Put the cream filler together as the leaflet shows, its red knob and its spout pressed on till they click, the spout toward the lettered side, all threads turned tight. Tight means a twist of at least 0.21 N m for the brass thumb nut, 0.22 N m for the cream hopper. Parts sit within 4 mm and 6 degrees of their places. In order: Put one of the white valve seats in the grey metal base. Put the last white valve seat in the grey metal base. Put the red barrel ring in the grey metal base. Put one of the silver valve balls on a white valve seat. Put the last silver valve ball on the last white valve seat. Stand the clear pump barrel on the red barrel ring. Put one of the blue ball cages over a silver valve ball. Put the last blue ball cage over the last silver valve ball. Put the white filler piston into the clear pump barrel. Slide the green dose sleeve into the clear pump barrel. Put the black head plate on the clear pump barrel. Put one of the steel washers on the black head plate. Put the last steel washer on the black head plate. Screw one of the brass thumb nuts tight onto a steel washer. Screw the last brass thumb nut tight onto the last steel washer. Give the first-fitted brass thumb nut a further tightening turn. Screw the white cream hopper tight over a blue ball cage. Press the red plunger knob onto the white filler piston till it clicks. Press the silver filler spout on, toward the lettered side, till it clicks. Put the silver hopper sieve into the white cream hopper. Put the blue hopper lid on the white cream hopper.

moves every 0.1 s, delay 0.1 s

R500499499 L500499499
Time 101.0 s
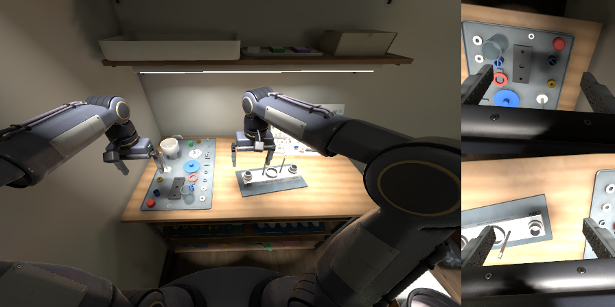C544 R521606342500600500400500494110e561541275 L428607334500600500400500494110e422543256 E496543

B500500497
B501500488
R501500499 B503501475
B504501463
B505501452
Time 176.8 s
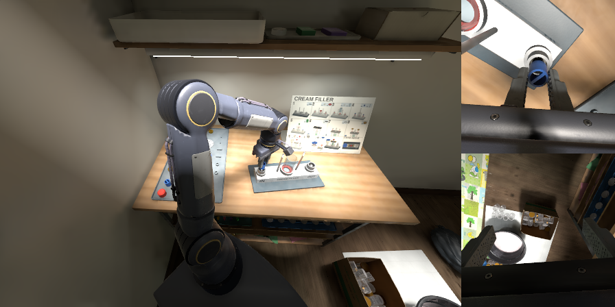C548 R625608232500600500468500595110e570543177 L538639353500600500419500442024e482543313 E543547

L499505499
L499503499
L499502500
L499501500
L499501499
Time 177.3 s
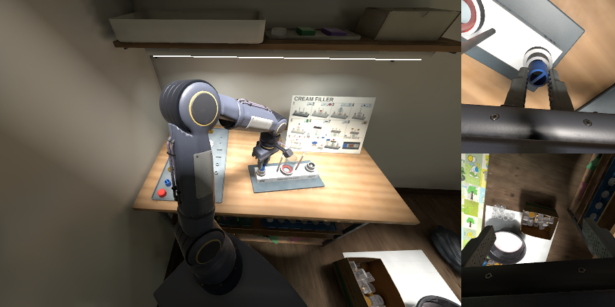C548 R625608232500600500468500595110e570543177 L538641353500600500419500442024e483543313 E543547

L499501499
L499503500
L499505500
L499506499
L499505499
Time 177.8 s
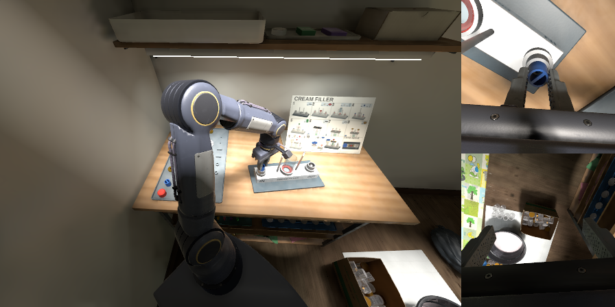C548 R625608232500600500468500595110e570543177 L538643353500600500419500442024e484544314 E543547

L499505500
L499505500
L499504499
hold
hold
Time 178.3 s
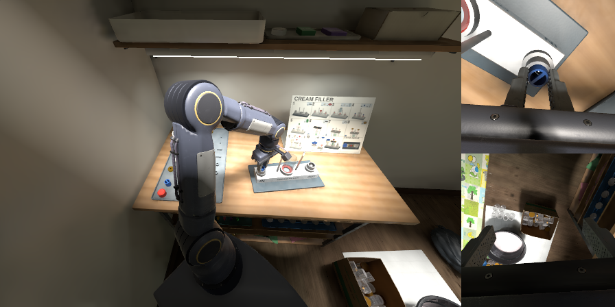C548 R625608232500600500468500595110e570543177 L538645353500600500419500442024e485544314 E543547

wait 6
L499499500500500500508
hold
hold
hold
hold
L500500499
hold
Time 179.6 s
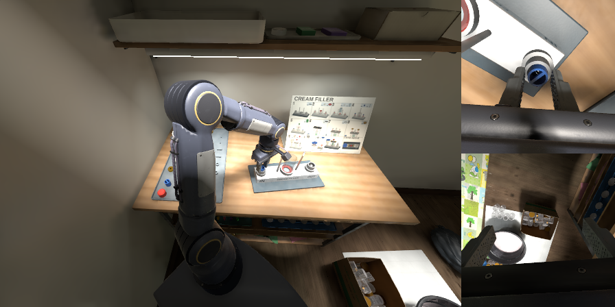C548 R625608232500600500468500595110e570543177 L538645353500600500419500442032e485544314 E543547

hold
L499498499
L498491500
L495485500
L484487501
L471494502500501500511
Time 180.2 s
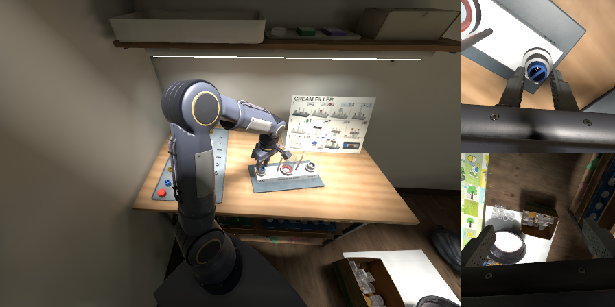C548 R625608232500600500468500595110e570543177 L537641353500600500418500442032e481543312 E543547

L457502504500503500500
L449507506500506500500
L446511506500507500500
L446513506500507500500
L446515507500508501500
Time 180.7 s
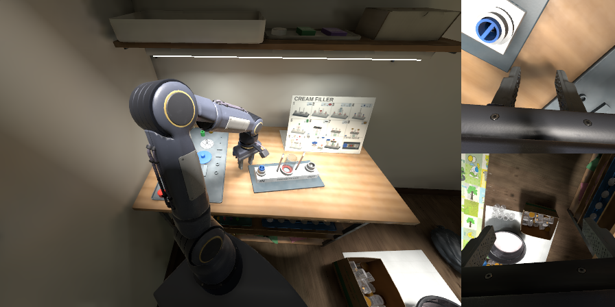C548 R625608232500600500468500595110e570542177 L514644356500600500414500449043e469542307 E543547

L447516507500508501500
L447516506500508500500
L446514503500507500500
L446509497501507500500
L446503491501508500500
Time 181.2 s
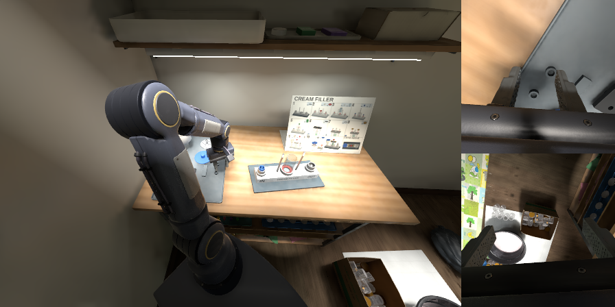C548 R625608232500600500468500595110e570542177 L486652359500600500408500461043e463541304 E543547

L446499487500508500500
L446498486500508501500
L446498485500508501500
L445498485500507500500
L447498485500506500500
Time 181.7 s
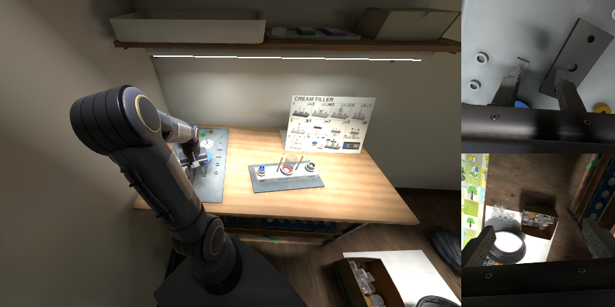C548 R625608232500600500468500595110e570542177 L458652352500600500403500474043e459540294 E543547

L447498485500505501500
L448499485
L454501486
L467503491
L479505494
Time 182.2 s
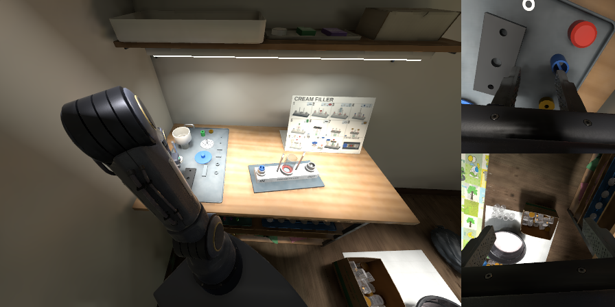C548 R626608232500600500468500595110e570542177 L433652345500600500402500480043e459540295 E543547

L489503497
hold
hold
hold
hold
hold
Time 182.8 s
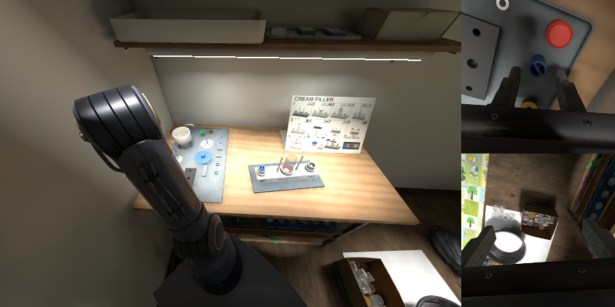C548 R625608232500600500468500595110e570543177 L429653344500600500402500480043e460540297 E543547

L501500500
hold
L501500499
hold
hold
L500504500
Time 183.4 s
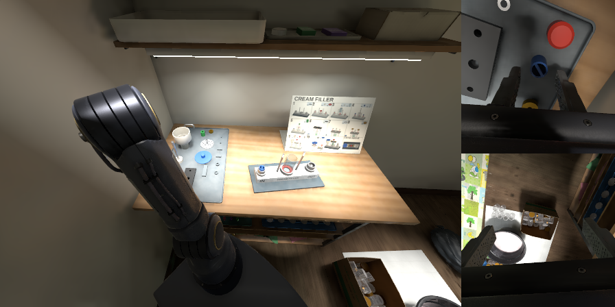C548 R625608232500600500468500595110e570543177 L429653344500600500402500480043e460540297 E543547

L499509500
L499512500
L500513499
L500510499
L500507499
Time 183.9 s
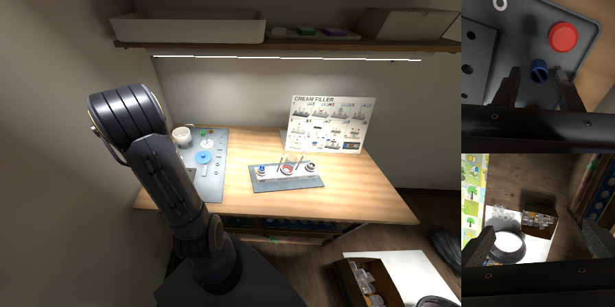C548 R625608232500600500468500595110e570543177 L429659344500600500402500480043e460542303 E543547

hold
L500501499
hold
L500500500500500500479
hold
hold
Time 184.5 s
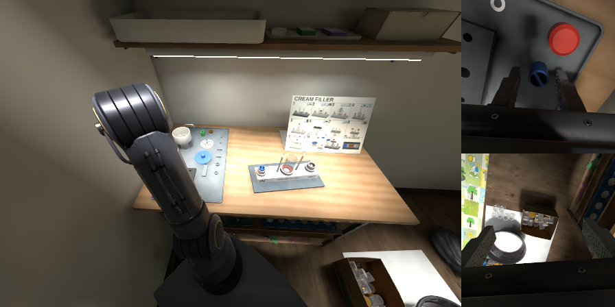C548 R625608232500600500468500595110e570543177 L429660344500600500402500480043e461542304 E543547

hold
hold
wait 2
L500499499500500500497
hold
hold
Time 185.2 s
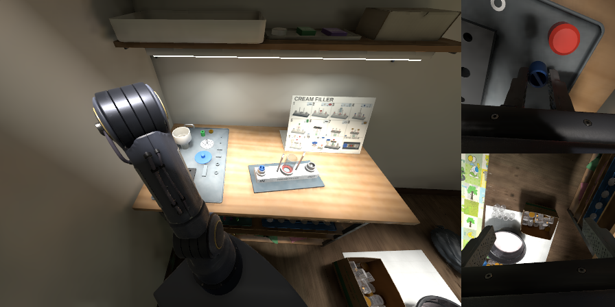C548 R625608232500600500468500595110e570543177 L429660344500600500402500480024e461542304 E543547

hold
L502491500
L506483501
L519481503500501500500
L534484506500502500500
L547486509500504500500
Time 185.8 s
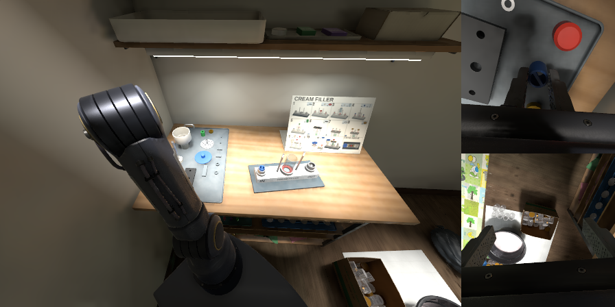C548 R626608232500600500468500595110e570542177 L434654345500600500402500481024e459540294 E543547

L552487510500506500500
L554488510500508499500
L555489510500509499500
L555490510500510499500
L556491511500510500500
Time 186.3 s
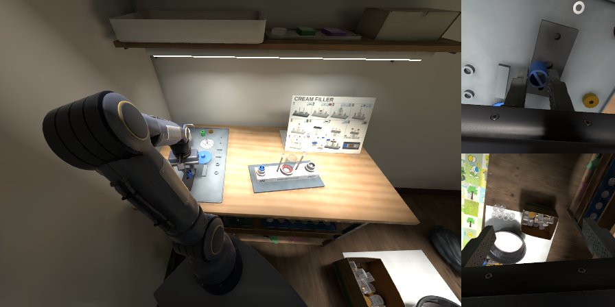C548 R625608232500600500468500595110e570543177 L462648351500600500400500493024e457540290 E543547

L555491511500509500500
L555491511500509499500
L555491511500510499500
L555491512500510499500
L556492512500510500500
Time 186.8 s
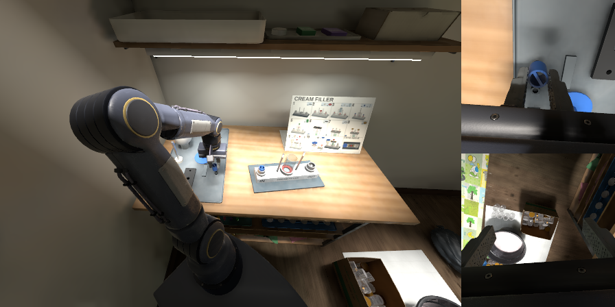C548 R625608232500600500468500595110e570543177 L491643356500600500401500511024e462541300 E543547

L554492512500509500500
L554492512500509499500
L554492512500510499500
L555491513500510499500
L555491514500510500500
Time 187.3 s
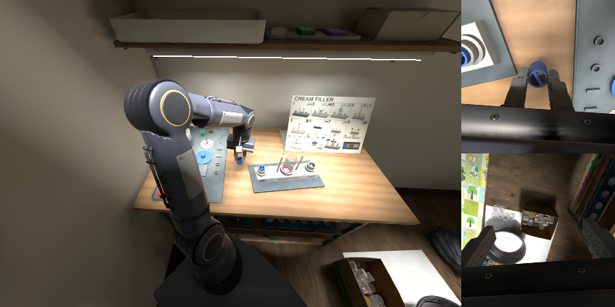C548 R625608232500600500468500595110e570543177 L519639363500600500404500528024e475544313 E543547

L554491514501510500500
L553492514501509499500
L554492514500509499500
L554492513500510500500
L554493510500510500500
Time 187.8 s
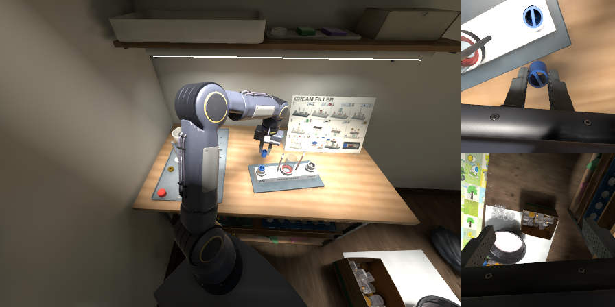C548 R625608232500600500468500595110e570543177 L548635370500600500410500544024e493551324 E543547

L554495506501509499500
L556497499501509499500
L555499491500510499500
L553501484500509500500
L552504479500507500500
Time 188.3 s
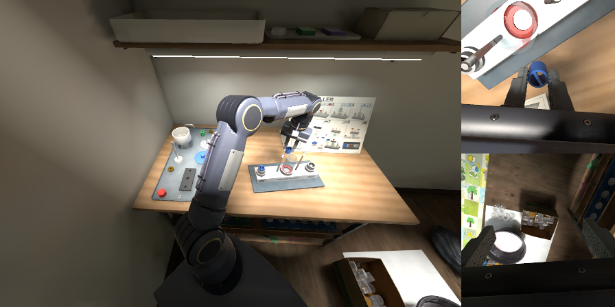C548 R625608232500600500468500595110e569543177 L577633370500600500419500559024e514561328 E543547

L547506476501505499500
L540508477
L528509482
L517509488500500500500
L507505494
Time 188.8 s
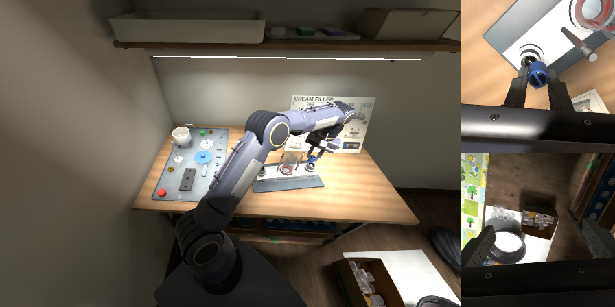C548 R625608232500600500468500595110e569543177 L597637359500600500423500563024e528569325 E543547

hold
hold
hold
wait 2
L498499500
L497499500
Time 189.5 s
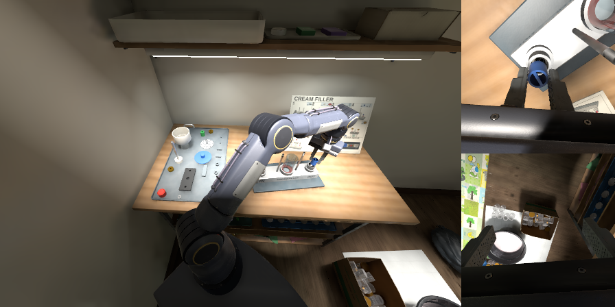C548 R625608232500600500468500595110e569543177 L598638358500600500423500564024e528569324 E543547

hold
hold
hold
L499500500
L498503500
L498505500
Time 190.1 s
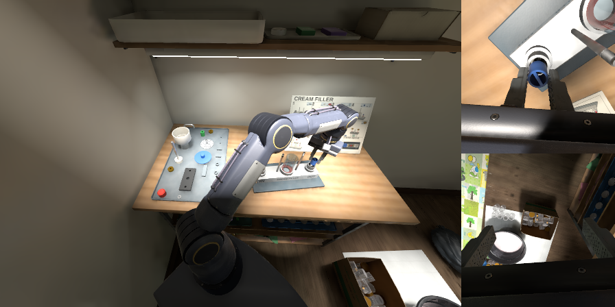C548 R625608232500600500468500595110e569543177 L598639358500600500423500564024e528569324 E543547

L498505500
L499503499
L499502499
hold
L499501500
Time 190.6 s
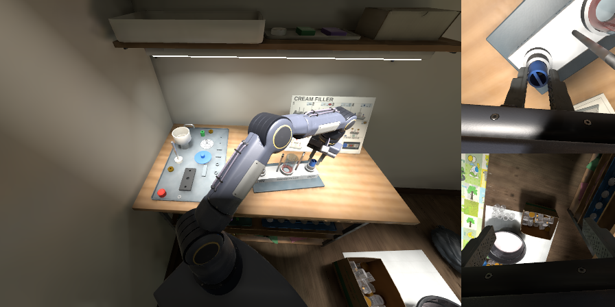C548 R625608232500600500468500595110e569543177 L598641358500600500423500564024e528569325 E543547

L499502500
L499503500
L499504500
L498505500
L498506500
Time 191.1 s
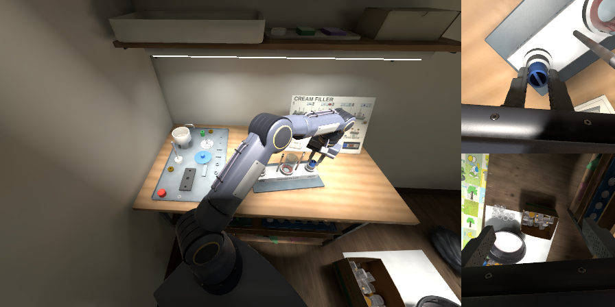C548 R625608232500600500468500595110e569543177 L598643358500600500423500564024e528570325 E543547

L499505499
L499505499
L499503499
L499501500
hold
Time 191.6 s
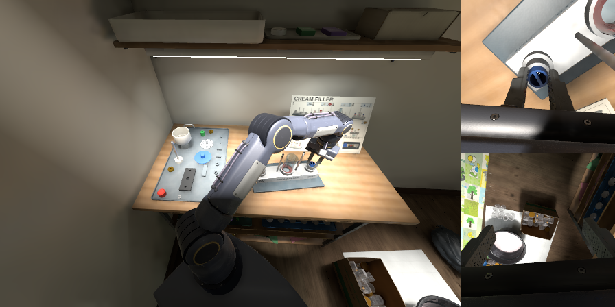C548 R625608232500600500468500595110e569543177 L598645358500600500423500564024e528570325 E543547

hold
L499499500500500500508
hold
hold
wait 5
L497491500
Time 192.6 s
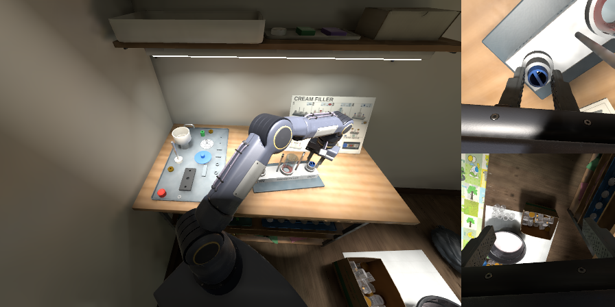C548 R625608232500600500468500595110e569543177 L598645358500600500423500564032e528570325 E543547

L494483502
L483480508
L470483515500500500497
L459485520
L454487522500499500500
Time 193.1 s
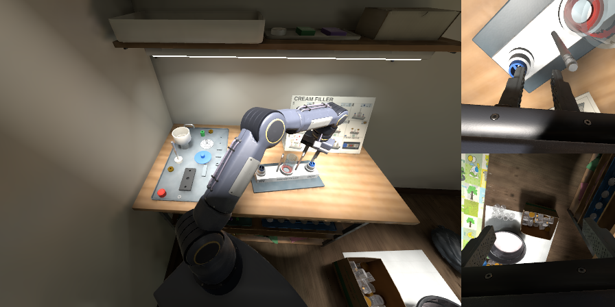C548 R625608231500600500468500595110e569543177 L587637364500600500423500564032e519564326 E543547

L450489523
L450490522500498500500
L450490520
L448490519
L448492517500499501500
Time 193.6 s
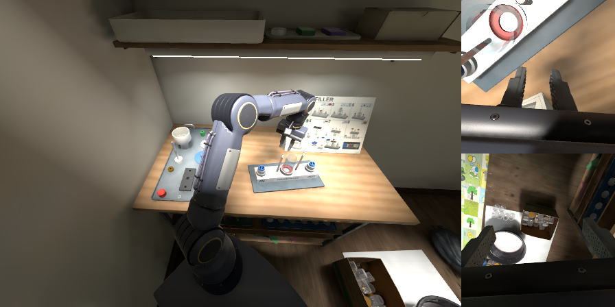C548 R625608232500600500468500595110e569543177 L561632375500600501421500562029e501556328 E543547

L447492515500498500500
L447491511500498500500
L445491507
L445492501500499501500
L445492496500498500500
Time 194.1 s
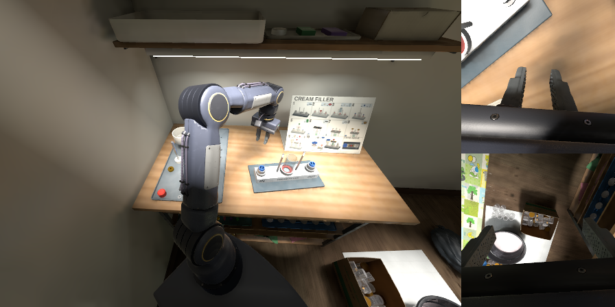C548 R625608232500600500468500595110e570543177 L534628381500600501420500560029e484549323 E543547

L445492493
L445493491
L446494492499499501500
L446495493499498501500
L444496495
